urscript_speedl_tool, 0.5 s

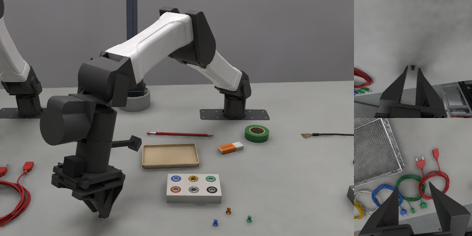R -434 358 627, 4 100 7, 100 -3 -4, 75. L -141 457 527, -19 94 -27, 81 0 -59, 25. Camera 474, 0 45 89, 100 0 0

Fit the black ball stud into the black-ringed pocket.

speedl(in_tool([0.000, 0.000, 0.000, 0.00, 0.00, 0.00]), a=5) # right
rq_move(0) # right
speedl(in_tool([-0.001, 0.000, 0.001, -0.01, -0.01, 0.00]), a=5) # left
rq_move(242) # left
